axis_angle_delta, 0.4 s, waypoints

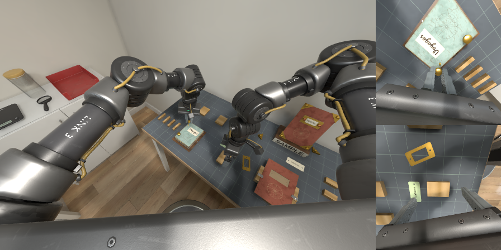R 366 -202 72, 0 0 -100, -88 47 0, 110. L 588 -40 54, 0 0 -100, 21 98 0, 16. Base. Camera 126 -5 604, 62 -4 -79, -6 -100 0

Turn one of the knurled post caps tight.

right position: 0.0 0.0 0.0
left position: -1.2 0.4 -0.5; rotation: -0.01 0.02 1.00 17.0; gripper: 0.9
base: 0.0 0.0 0.0
